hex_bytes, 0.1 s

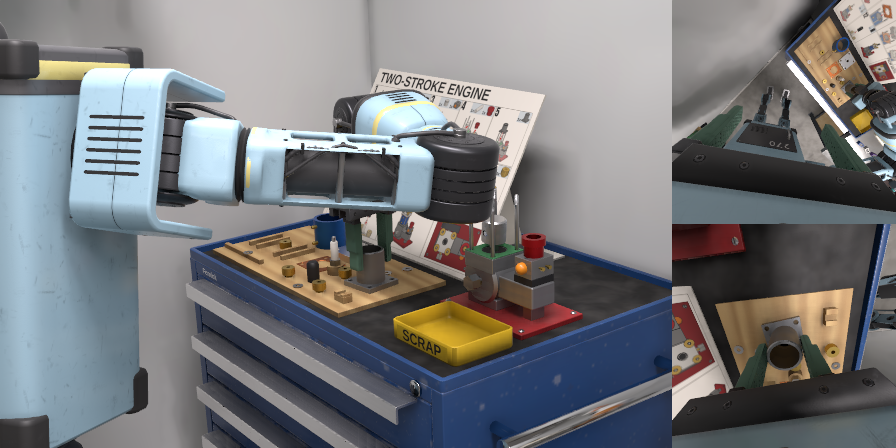R 22 507 1485, 0 100 1, -76 0 -65, 45. L -305 80 1588, 0 100 0, 93 0 -38, 110. Base. Camera 558, -2 29 96, 100 6 0

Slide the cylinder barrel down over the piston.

800800800800800800BA3800800800800800800000800800800
